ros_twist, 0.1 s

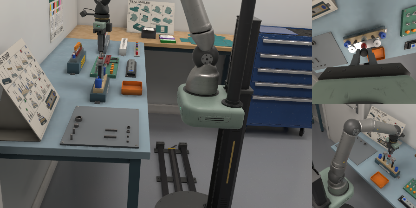R 504 -97 212, 0 0 -100, -17 -99 0, 22. Base. Camera 348 1527 598, -7 -93 -37, -100 4 7

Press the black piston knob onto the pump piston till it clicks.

twist: {linear: {x: -0.002, y: 0.000, z: -0.019}, angular: {x: 0.00, y: 0.00, z: 0.00}}
gripper: {position: 0.000}
cmd_vel: {linear: {x: 0.000, y: 0.000}, angular: {z: 0.00}}
